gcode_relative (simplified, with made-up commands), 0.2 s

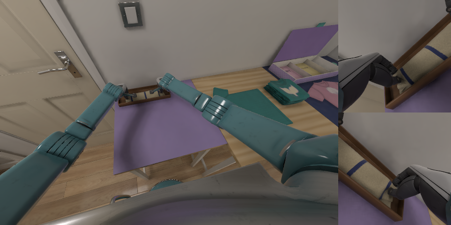R 699 -93 34, 17 0 -99, 99 2 17, 1, tips 16 39 124, 21 56 126, 4 54 125. L 696 131 34, 18 1 -98, -98 -2 -18, 1, tips 15 -39 125, 21 -55 126, 4 -54 125. Base. Camera 140 -17 569, 56 -13 -82, -23 -97 0

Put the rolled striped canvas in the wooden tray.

T1 G91 G1 X0.6 Y-0.3 Z16.7 A0.0 B0.0 C0.0 S31.8
T1 M100 (thumb) -1.4 -14.5 -0.4
T1 M100 (index) -0.2 14.7 -0.2
T1 M100 (middle) 1.0 11.4 -0.6
T2 G91 G1 X-0.3 Y0.2 Z16.8 A0.0 B0.0 C0.0 S32.8
T2 M100 (thumb) 1.1 14.8 -0.4
T2 M100 (index) -0.8 -11.1 -2.2
T2 M100 (middle) -0.4 -15.0 -0.8
